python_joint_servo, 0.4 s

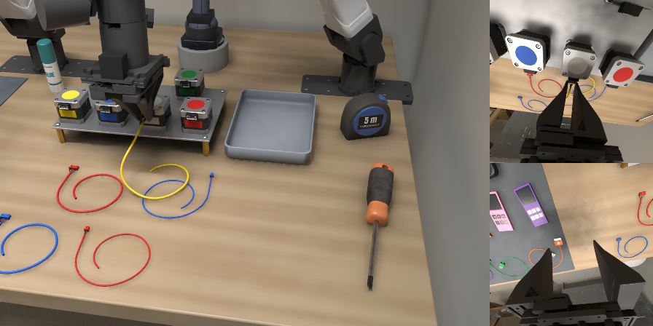R joints 0 26 74 82 89 2, 397 -296 115, -3 3 -100, 4 100 2, 75. L joints 50 29 77 67 96 49, 308 -13 76, 16 -1 -99, 1 100 -1, 13. Camera 874 232 463, -77 -13 -63, -16 99 -1
right.servo_j([-0.005, 0.458, 1.290, 1.423, 1.546, 0.031])
right.gripper.move(0.075)
left.servo_j([0.864, 0.508, 1.346, 1.176, 1.681, 0.852])
left.gripper.move(0.013)

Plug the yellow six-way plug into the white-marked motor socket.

left.servo_j([0.867, 0.493, 1.368, 1.166, 1.680, 0.865])
left.gripper.move(0.006)
